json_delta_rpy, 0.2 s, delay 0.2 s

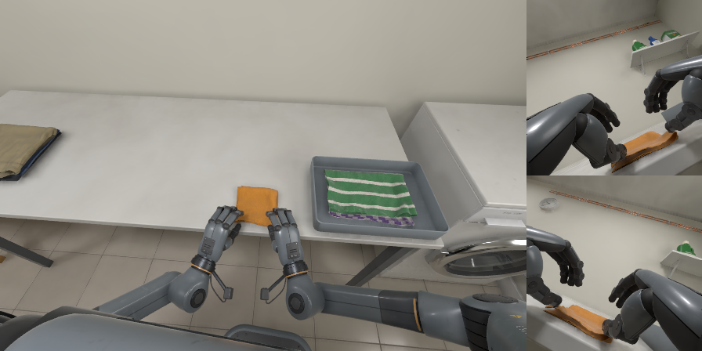R 439 34 851, 77 45 -46, 50 4 87, 31, tips 17 23 123, 26 70 124, 6 71 124, -15 71 121. L 427 134 852, 83 -32 -46, -49 -3 -87, 31, tips 17 -23 123, 26 -71 125, 6 -70 125, -15 -71 121. Base. Head 9 52. Camera 124 11 1466, 61 9 -78, 15 -99 0

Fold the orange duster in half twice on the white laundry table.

{"right": {"position": {"x": -0.7, "y": 0.1, "z": -0.1}}, "left": {"position": {"x": -0.8, "y": -0.1, "z": -0.2}}}
